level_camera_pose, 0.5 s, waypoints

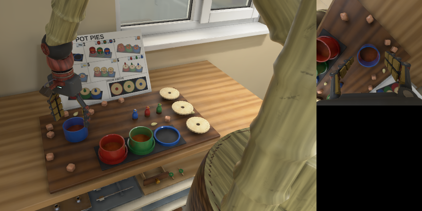R -274 562 655, 0 100 1, -94 0 34, 104. Base. Camera 651, 3 59 80, 100 -6 0
R432640414500600501406500534104 B500500500

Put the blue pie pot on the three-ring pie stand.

R432646414
